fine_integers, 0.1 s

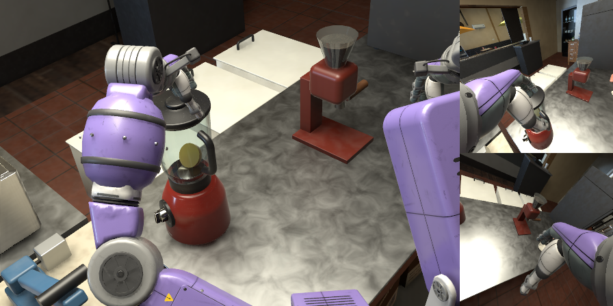R 482 -50 409, 0 0 -100, 100 0 0, 96, tips 15 -12 123, 21 106 124, 4 106 125, -13 107 122. L 519 377 460, 23 -37 -90, -96 -23 -15, 67, tips 15 -6 124, 21 -88 125, 4 -88 126, -13 -88 121. Camera -298 280 977, 78 4 -62, -2 -100 -9
48172,-4994,40915,-22204,-22223,-8,9600,1493,-1202,12307,2112,10563,12425,394,10632,12533,-1255,10666,12163,51891,37738,46044,22701,-18529,6377,6661,1502,-620,12414,2105,-8776,12503,364,-8787,12561,-1283,-8753,12111

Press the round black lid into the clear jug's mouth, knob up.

48188,-4992,40900,-22213,-22226,-9,9600,1492,-1200,12307,2113,10562,12425,393,10631,12533,-1256,10666,12164,50547,37180,46521,22612,-18523,6312,6644,1485,-612,12415,2084,-8799,12512,364,-8784,12565,-1279,-8770,12112
